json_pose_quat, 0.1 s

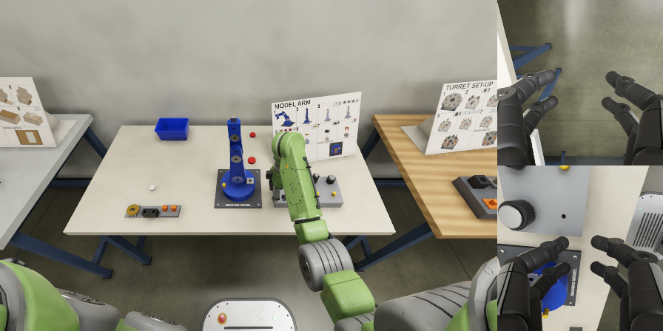R 511 -111 120, -1 1 -100, -99 -12 1, 25, tips 18 -20 146, 18 21 146, -18 21 147, -18 -21 147. L 186 604 202, 0 -1 -100, -100 0 0, 58, tips 18 37 146, 18 -37 147, -18 -37 147, -18 37 147. Base. Head 0 52. Camera 107 1 804, 61 0 -79, -1 -100 0
{"right": {"position": [0.511, -0.111, 0.120], "rotation": [0.001, -0.748, 0.664, 0.006], "gripper": 0.025, "thumb": [0.018, -0.020, 0.146], "index": [0.018, 0.021, 0.146], "middle": [-0.018, 0.021, 0.147], "ring": [-0.018, -0.021, 0.147]}, "left": {"position": [0.186, 0.604, 0.202], "rotation": [0.004, 0.708, -0.707, 0.001], "gripper": 0.058, "thumb": [0.018, 0.037, 0.146], "index": [0.018, -0.037, 0.147], "middle": [-0.018, -0.037, 0.147], "ring": [-0.018, 0.037, 0.147]}, "base": [0.000, 0.000, 0.000], "head": [-0.006, 0.909]}

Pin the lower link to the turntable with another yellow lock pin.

{"right": {"position": [0.515, -0.149, 0.110], "rotation": [0.001, -0.863, 0.505, 0.001], "middle": [-0.018, 0.020, 0.147]}, "left": {"rotation": [0.003, 0.708, -0.707, 0.001]}}
